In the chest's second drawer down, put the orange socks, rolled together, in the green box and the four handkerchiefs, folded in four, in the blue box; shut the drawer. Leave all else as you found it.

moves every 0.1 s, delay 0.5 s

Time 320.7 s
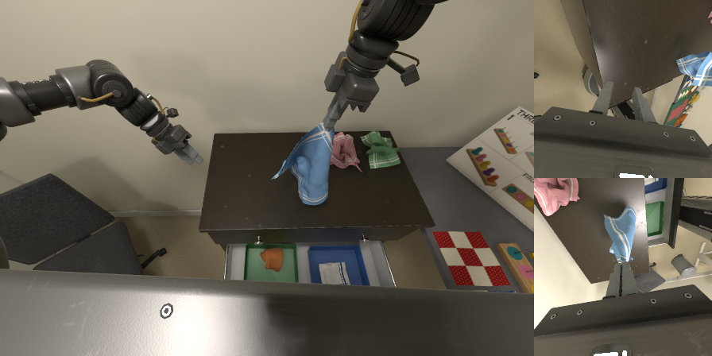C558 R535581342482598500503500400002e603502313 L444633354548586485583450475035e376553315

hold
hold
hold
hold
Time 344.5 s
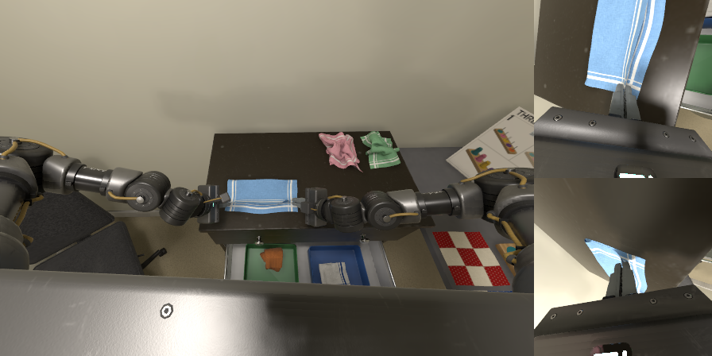C558 R525661333450569552501560420002e624592302 L468661332537581546501549413002e379582310

hold
hold
hold
R500500500500500500512 L500500500500500500512
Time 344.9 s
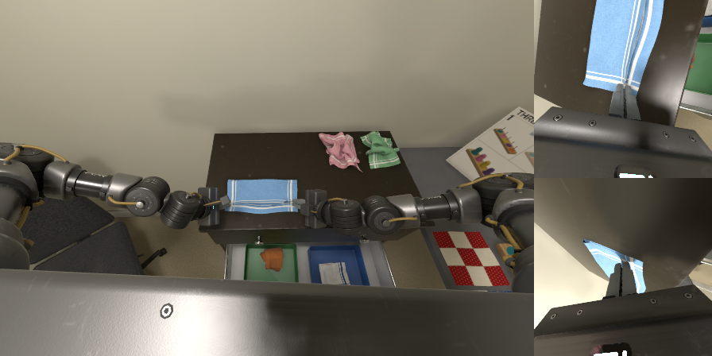C558 R525662333450569553501562421002e624594301 L468662332537580547501550414002e378583309

hold
hold
hold
hold
hold
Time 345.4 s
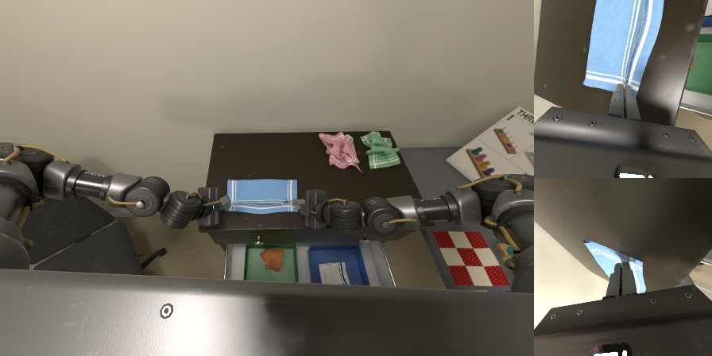C558 R525662333450568553501562421002e624594301 L468662332537580547501550414002e378583309

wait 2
R500498498 L499498498
R501496495 L498496496
R503494493 L496493493
R504493491 L496492492
R505493491 L495491491
R505493491500499501500 L495491492
